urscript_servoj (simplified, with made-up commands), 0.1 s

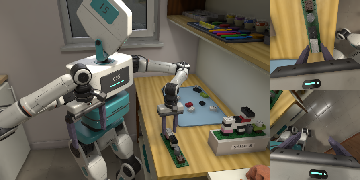R joints 106 73 -69 132 -60 113 -114, 278 -290 263, 0 0 -100, 0 -100 0, 128. L joints 79 42 -85 118 -98 92 38, 384 146 63, 1 0 -100, -62 -78 0, 50. Torso joints 334. Base. Camera 822 -655 775, -58 68 -45, 77 64 -2
right: servoj([1.8504, 1.2754, -1.1973, 2.3056, -1.0489, 1.9697, -1.9877])
right: rq_move(0)
left: servoj([1.3864, 0.7264, -1.4863, 2.0615, -1.7164, 1.6016, 0.6563])
left: rq_move(155)
set_torso([0.334])
set_base([0.000, 0.000, 0.0000])

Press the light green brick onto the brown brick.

right: servoj([1.8492, 1.2769, -1.1977, 2.3074, -1.0498, 1.9686, -1.9880])
left: servoj([1.4002, 0.7321, -1.4742, 2.0679, -1.6972, 1.6153, 0.6562])
set_base([0.000, 0.000, -0.0003])
